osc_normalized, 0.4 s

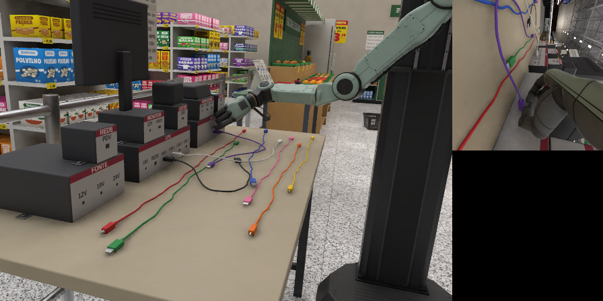R 38 -750 47, 7 -79 -61, 100 2 9, 5, tips 24 38 128, 25 71 131, 8 54 75, -14 52 67. Base. Camera 1423 -267 341, -92 -29 -25, -31 95 4

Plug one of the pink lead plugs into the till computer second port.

[-0.025, 0.200, 0.200, 0.023, -0.004, -0.147, 0.77, -0.007, -0.022, 0.000, -0.007, 0.044, -0.007, 0.000, -0.009, 0.065, 0.000, -0.024, 0.063, 0.000, 0.000, 0.000]
